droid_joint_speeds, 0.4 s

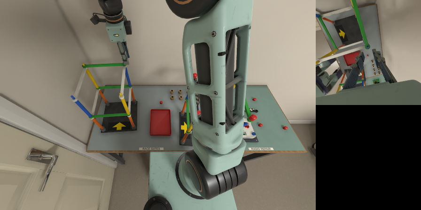R joints -19 26 19 83 -13 66 -53, 513 286 415, 14 1 -99, 99 6 14, 32. Torso joints 445. Base. Head 0 57. Camera -10 135 808, 54 0 -84, 0 -100 0

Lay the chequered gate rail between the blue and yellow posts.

[0.43, -0.22, -0.05, 0.45, 0.14, -0.23, -0.44, 0.77, 0.000, 0.000, 0.000, 0.000, 0.00, 0.00]
